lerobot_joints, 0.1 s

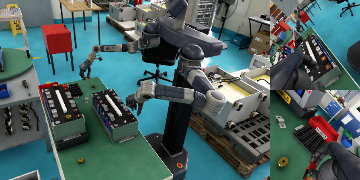R joints 85 59 -80 72 79 -57 -37, 484 -490 70, 0 0 -100, 97 25 0, 14, tips 15 32 124, 23 61 125, 6 62 125, -10 41 57, -21 41 52. L joints 68 85 -83 96 118 -80 -63, 413 227 233, 0 0 -100, 0 100 0, 29, tips 15 -25 124, 23 -68 125, 6 -69 125, -10 -41 66, -22 -39 60. Torso joints 610. Base. Camera 869 1010 962, -41 -73 -55, -89 46 6
{"right_j1.pos": 85.2, "right_j2.pos": 59.0, "right_j3.pos": -80.0, "right_j4.pos": 71.9, "right_j5.pos": 78.6, "right_j6.pos": -57.4, "right_j7.pos": -36.7, "right_grip.pos": 15, "right_thumb_x.pos": 14.6, "right_thumb_y.pos": 32.3, "right_thumb_z.pos": 124.2, "right_index_x.pos": 23.4, "right_index_y.pos": 61.3, "right_index_z.pos": 125.1, "right_middle_x.pos": 5.9, "right_middle_y.pos": 61.6, "right_middle_z.pos": 125.1, "right_ring_x.pos": -10.0, "right_ring_y.pos": 41.1, "right_ring_z.pos": 56.9, "right_little_x.pos": -21.5, "right_little_y.pos": 40.7, "right_little_z.pos": 51.6, "left_j1.pos": 68.5, "left_j2.pos": 84.6, "left_j3.pos": -83.0, "left_j4.pos": 96.4, "left_j5.pos": 118.2, "left_j6.pos": -80.3, "left_j7.pos": -63.4, "left_grip.pos": 30, "left_thumb_x.pos": 15.2, "left_thumb_y.pos": -24.7, "left_thumb_z.pos": 124.4, "left_index_x.pos": 23.4, "left_index_y.pos": -68.4, "left_index_z.pos": 125.0, "left_middle_x.pos": 6.3, "left_middle_y.pos": -69.1, "left_middle_z.pos": 125.3, "left_ring_x.pos": -10.2, "left_ring_y.pos": -40.7, "left_ring_z.pos": 65.6, "left_little_x.pos": -21.7, "left_little_y.pos": -38.7, "left_little_z.pos": 59.8, "t1.pos": 610.2, "forward.pos": 0.0, "left.pos": 0.0, "turn_left.pos": 0.0}

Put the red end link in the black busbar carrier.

{"right_j1.pos": 86.1, "right_j2.pos": 62.2, "right_j3.pos": -79.9, "right_j4.pos": 76.7, "right_j5.pos": 81.2, "right_j6.pos": -60.9, "right_j7.pos": -35.7, "right_grip.pos": 0, "right_thumb_x.pos": 15.8, "right_thumb_y.pos": 42.8, "right_thumb_z.pos": 121.2, "right_index_x.pos": 22.6, "right_index_y.pos": 55.2, "right_index_z.pos": 123.3, "right_middle_x.pos": 5.7, "right_middle_y.pos": 56.2, "right_middle_z.pos": 122.3, "right_ring_x.pos": -10.6, "right_ring_y.pos": 41.5, "right_ring_z.pos": 56.5, "right_little_x.pos": -21.2, "right_little_y.pos": 41.1, "right_little_z.pos": 51.2, "left_j1.pos": 68.5, "left_j2.pos": 84.6, "left_j3.pos": -83.1, "left_j4.pos": 96.4, "left_j5.pos": 118.2, "left_j6.pos": -80.3, "left_j7.pos": -63.4, "left_grip.pos": 30, "left_thumb_x.pos": 14.9, "left_thumb_y.pos": -24.3, "left_thumb_z.pos": 124.4, "left_index_x.pos": 23.4, "left_index_y.pos": -68.4, "left_index_z.pos": 125.0, "left_middle_x.pos": 6.3, "left_middle_y.pos": -68.6, "left_middle_z.pos": 125.3, "left_ring_x.pos": -10.2, "left_ring_y.pos": -40.7, "left_ring_z.pos": 65.7, "left_little_x.pos": -21.5, "left_little_y.pos": -38.7, "left_little_z.pos": 60.0, "t1.pos": 610.6, "forward.pos": 0.0, "left.pos": 0.1, "turn_left.pos": 0.0}
